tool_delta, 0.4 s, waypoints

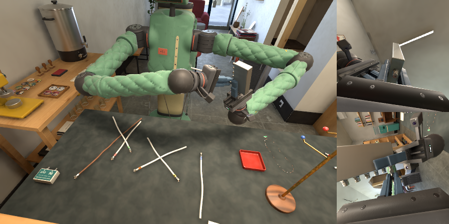R 242 311 553, 92 17 35, -15 99 -8, 7. L 264 287 515, -34 -93 -14, 80 -36 48, 22. Camera 1407, 2 65 76, 100 -3 0

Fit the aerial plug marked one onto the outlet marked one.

R497499500501500499493 L498501501500500500478
